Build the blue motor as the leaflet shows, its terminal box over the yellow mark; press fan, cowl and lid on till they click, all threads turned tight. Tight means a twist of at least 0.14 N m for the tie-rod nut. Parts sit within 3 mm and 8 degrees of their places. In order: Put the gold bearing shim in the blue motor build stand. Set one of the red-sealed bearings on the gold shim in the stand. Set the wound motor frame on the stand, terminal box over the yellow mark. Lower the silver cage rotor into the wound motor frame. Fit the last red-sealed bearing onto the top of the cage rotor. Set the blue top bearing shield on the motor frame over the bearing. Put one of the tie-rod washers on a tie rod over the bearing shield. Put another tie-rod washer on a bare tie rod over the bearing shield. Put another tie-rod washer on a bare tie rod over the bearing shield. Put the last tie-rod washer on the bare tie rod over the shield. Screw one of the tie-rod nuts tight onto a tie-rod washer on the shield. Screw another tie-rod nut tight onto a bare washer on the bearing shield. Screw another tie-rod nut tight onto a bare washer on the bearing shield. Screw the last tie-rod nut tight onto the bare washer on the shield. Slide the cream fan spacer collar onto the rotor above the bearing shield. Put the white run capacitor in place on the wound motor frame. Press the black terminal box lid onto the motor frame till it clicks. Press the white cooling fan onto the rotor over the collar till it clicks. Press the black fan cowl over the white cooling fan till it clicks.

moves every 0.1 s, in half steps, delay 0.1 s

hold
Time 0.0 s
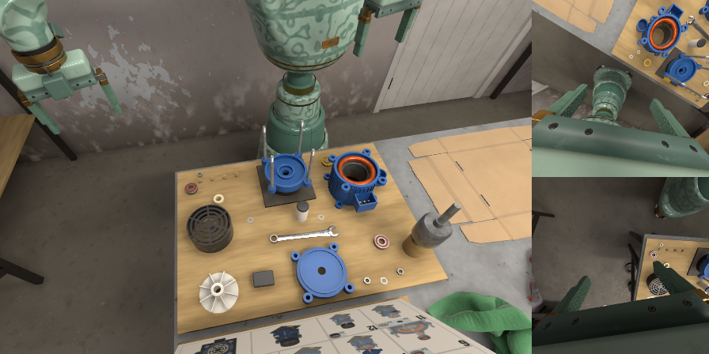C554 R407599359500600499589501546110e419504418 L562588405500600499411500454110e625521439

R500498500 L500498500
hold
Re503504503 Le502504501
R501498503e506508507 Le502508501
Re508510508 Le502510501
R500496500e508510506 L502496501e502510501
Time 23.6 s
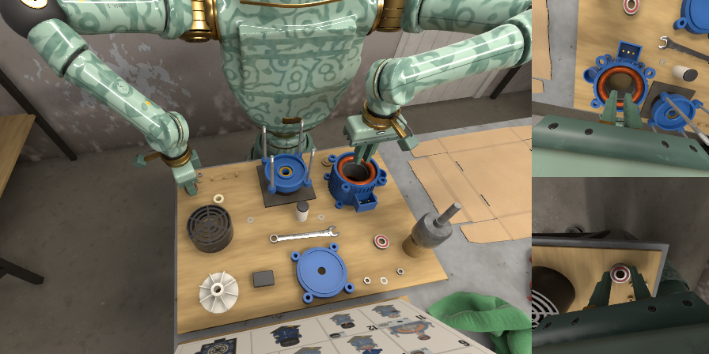C554 R446661358500600499455500589033e399556381 L554632358500600499402500480013e623562377

R499472502
R500438500
R502408501
R502388501
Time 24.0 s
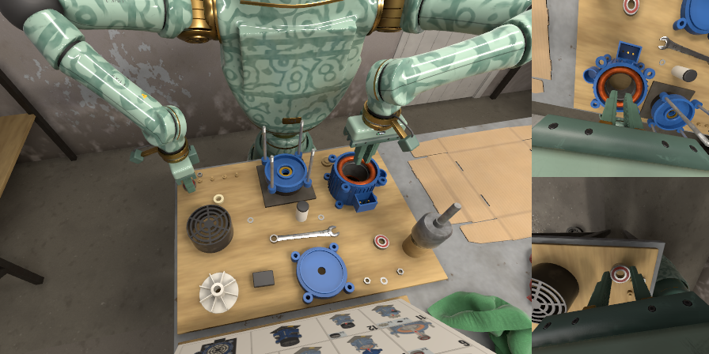C554 R446652357500600499456501590033e397550387 L554632358500600499402500480013e623562377

R501380503
R499384502
R500404500
R500428500
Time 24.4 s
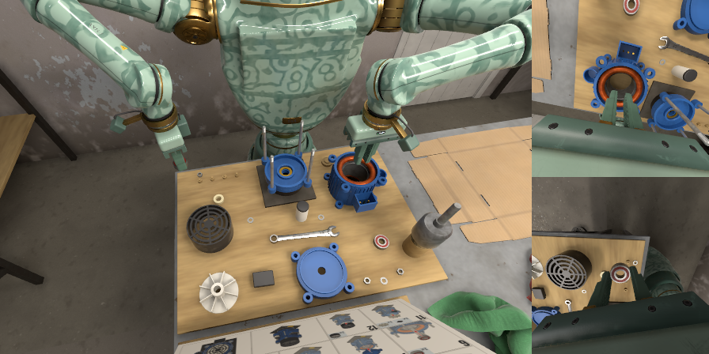C554 R446627358500600499456501590033e395540400 L554632358500600499402500479013e623562377

R500460500
hold
hold
hold
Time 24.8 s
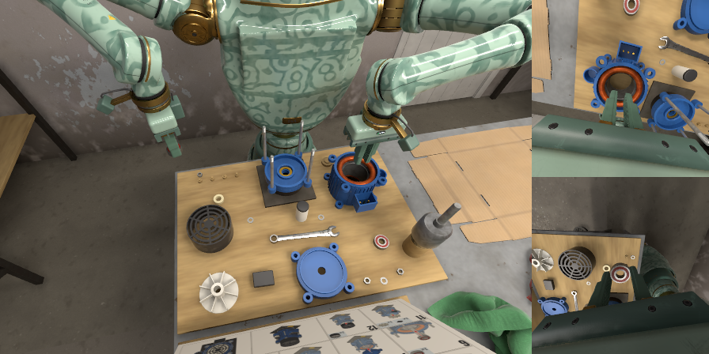C554 R446620358500600500456500590033e395538402 L554632358500600499402500479013e623562377

hold
R499498502
R493496501
R486494503
R479492504 L499500502
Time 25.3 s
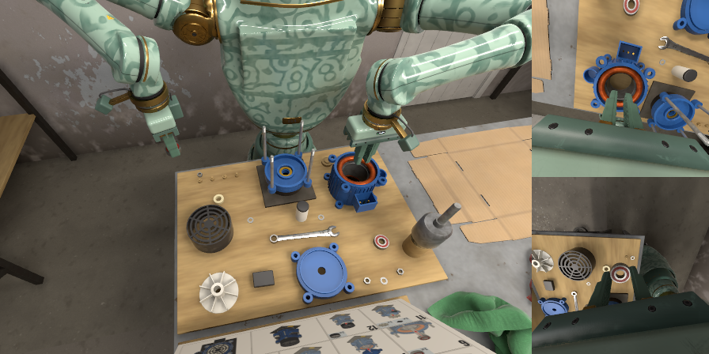C554 R444620358500600500456500590033e394539404 L554632358500600499402500480013e623562377

R472490503500498500500
R465490505
R462490508499498502500
R458490512499496502500
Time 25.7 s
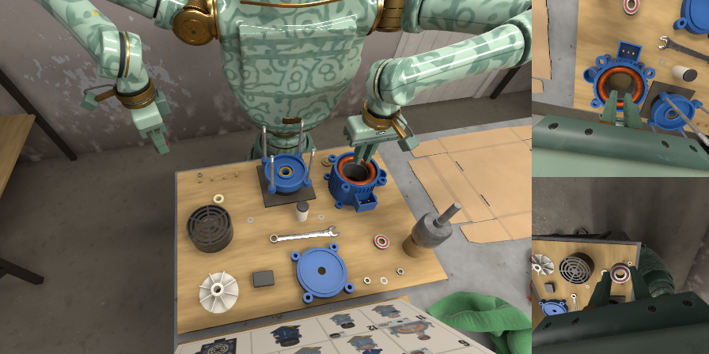C554 R437618359500600499455501589033e390541410 L554632358500600499402500479013e623562377

R456490516499492502500
R457494519500488500500e476532540
R465502522502482501500e464562534
R474508519501478503500e462586518
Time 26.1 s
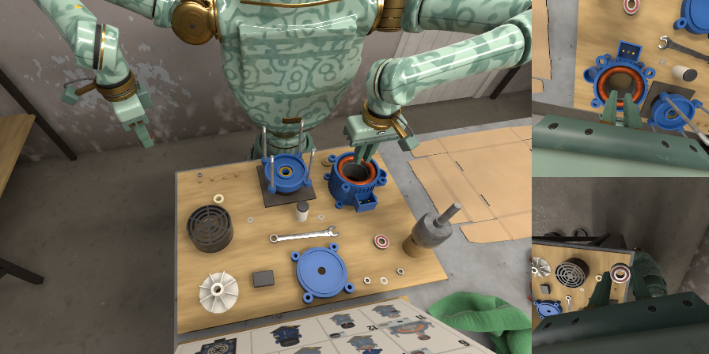C554 R428617363501600499447501585033e384550420 L554632358500600499402500479013e623562377

R488510517499476502500e465604505
R500510511499476502500e472616490
R506510507501478503500e483606478
R507508505502482501500e494576478
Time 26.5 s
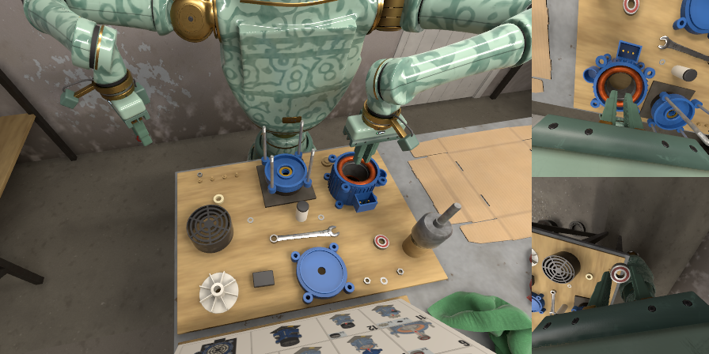C554 R427619365500600499433500574033e378572418 L554632358500600499402500479013e623562377

R509506504500482500500e501544483
R512504503500480500500e500530485
R514504502500478500500e502524481
R516504498500476500500e503518477
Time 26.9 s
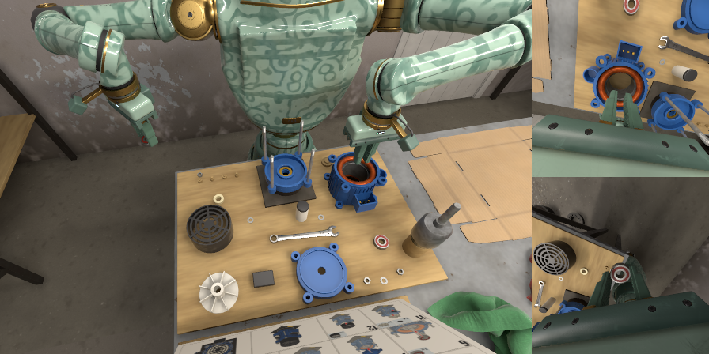C554 R430621365500600500423500563033e379580415 L554632358500600499402500479013e623562377

R520504498500472500500e504510476
R523502497500468500500e505504474
R526498496500466500500e505502472
R526496496500464500500e505500472
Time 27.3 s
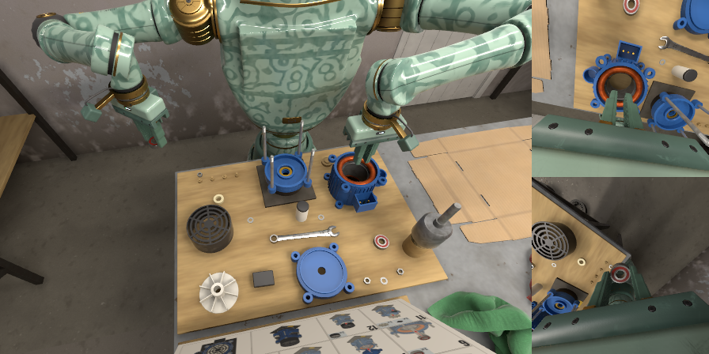C554 R435621364500600500409500540033e380582409 L554632358500600499402500479013e623562377

R526496496500462500500e508496471
R524494495498464499500e508492475
R524490495498464499500e508486477
R522488494501466498500e508484477
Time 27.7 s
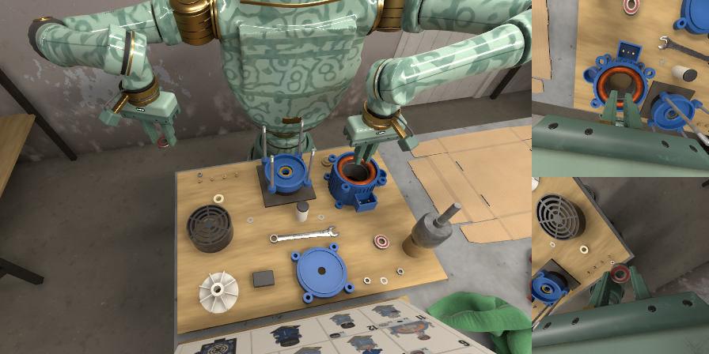C554 R440620363499600499401500517033e382580403 L554632358500600499402500479013e623562377

R518488494501468498500e509484480
R513488495500470500500e507484483
R510488496500474500500e505482487
R510488498500478500500e504484491
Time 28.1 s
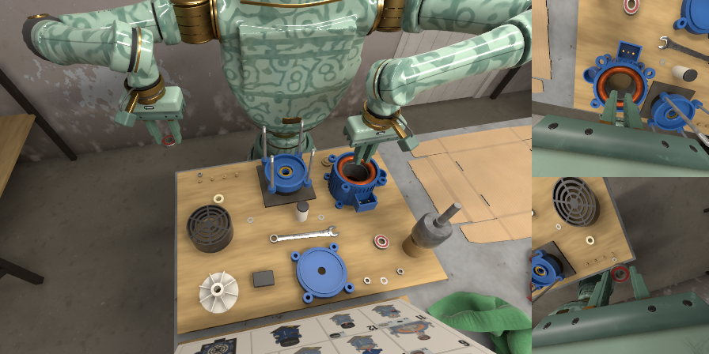C554 R443618362500600500400500494033e383577399 L554632358500600499402500479013e623562377

R507488499498480499500e505486493
R505490498500484500500e502490494
R503492499500490500500e502492496
R500496500500494500500
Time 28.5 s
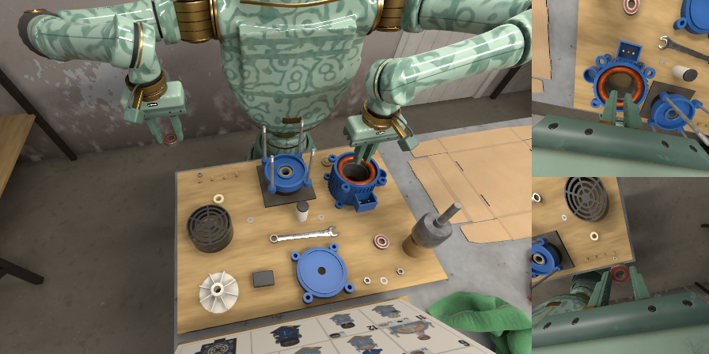C554 R444616361500600499402500482033e384574398 L554632358500600499402500479013e623562377

R500498500
hold
hold
R523504503
R550508504
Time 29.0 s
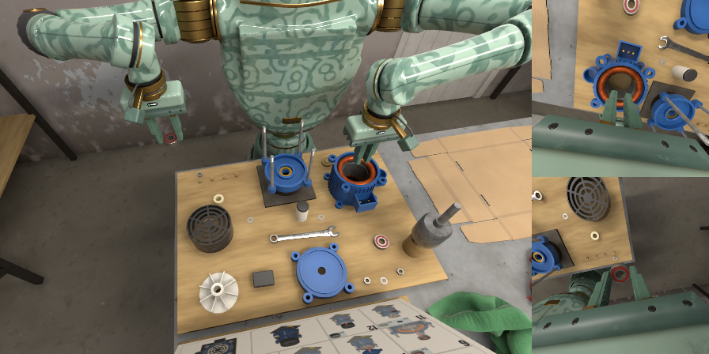C554 R445616361500600499402500481033e384574397 L554632358500600499402500479013e623562377

R578514505
R596518504
R604522505
R606524506
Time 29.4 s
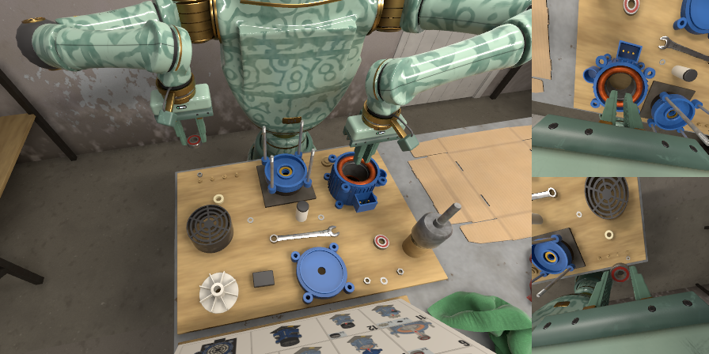C554 R466620362499600499402499480033e396574378 L554632358500600499402500479013e623562377

R606526506
R606526506
R606530506
R604532505
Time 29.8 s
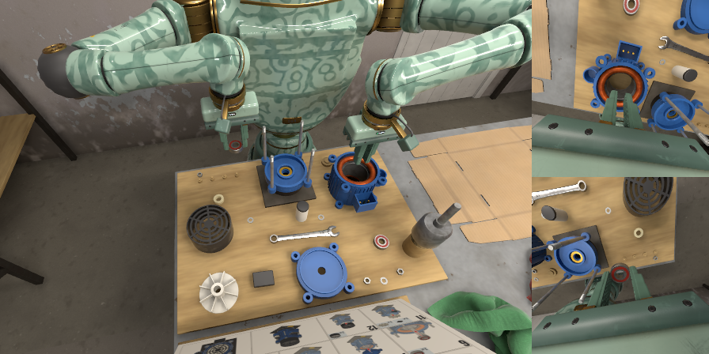C554 R489626363499600500402499480033e417577360 L554632358500600499402500479013e623562377

R602536504
R594540505
R570540504
R542536503
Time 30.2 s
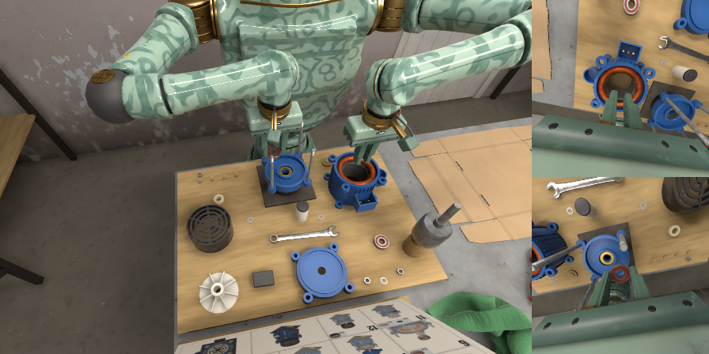C554 R507634364499600500402499480033e437583352 L554632358500600499402500479013e623562377

R519522502
R504508500
hold
hold
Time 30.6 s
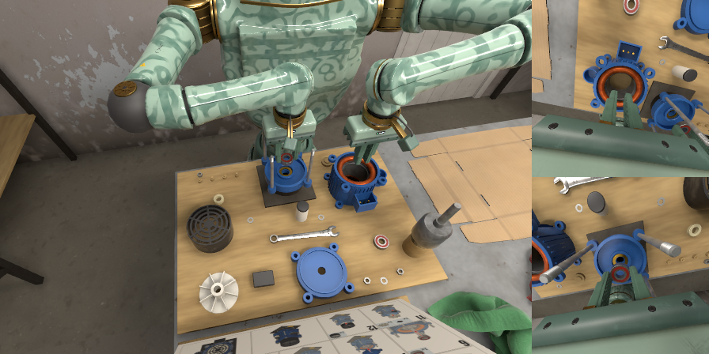C554 R511638364500600499402500481033e440585352 L554632358500600499402500479013e623562377

hold
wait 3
R501520498
R500540496
R500542496
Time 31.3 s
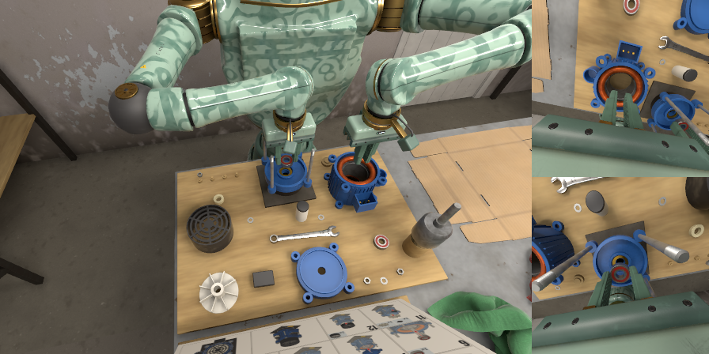C554 R511643363500600500402500481033e439588352 L554632358500600499402500479013e623562377

R501532498
R500520500
R499512502
R499512502
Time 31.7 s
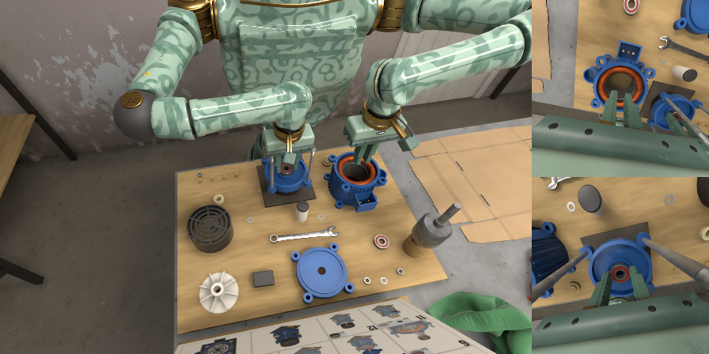C554 R511648363500600499402500481033e439591353 L554632358500600499402500479013e623562377

R499514502
hold
R500512500
hold
hold
